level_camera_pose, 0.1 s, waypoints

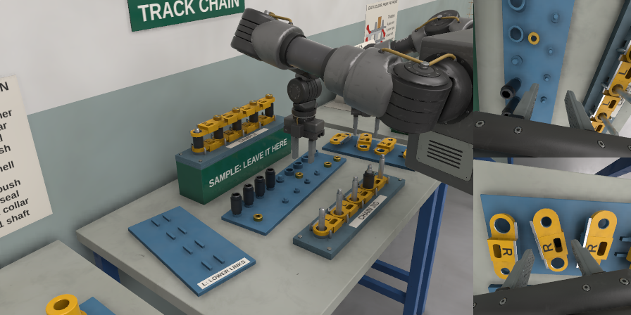R 455 600 1476, 0 100 0, 93 0 -36, 62. L 176 537 1151, 1 100 0, 76 -1 -65, 44. Base. Camera 667, -2 42 91, 100 4 0
R614650619500600500593500464062 L544634538501600500576499435044 B500500500

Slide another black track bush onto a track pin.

L524639542500600500576500435044
